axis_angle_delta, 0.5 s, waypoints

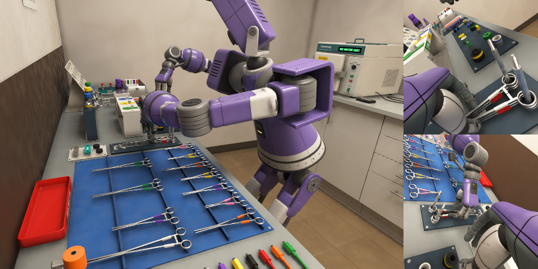R 298 -436 167, 0 0 -100, 71 70 0, 28, tips 15 25 125, 24 68 125, 6 68 125, -10 40 66. L 406 -268 24, -3 -2 -100, 3 100 -2, 13, tips 15 -33 125, 24 -62 125, 6 -60 125, -10 -43 56. Base. Camera 620 762 462, -37 -85 -37, -92 39 3

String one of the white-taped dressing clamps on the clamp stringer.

right position: 0.0 0.0 0.0; gripper: 2.8; thumb: 0.0 0.0 0.0; index: 0.0 -0.1 0.0; middle: 0.0 0.0 0.0; ring: 0.0 0.0 0.0
left position: 0.0 0.1 0.0; rotation: 0.59 -0.53 0.61 0.1; gripper: 1.8; thumb: 0.0 0.3 0.0; index: 0.0 -0.3 0.0; middle: 0.0 -0.3 0.0; ring: 0.0 0.0 0.0
base: 0.0 0.0 0.0
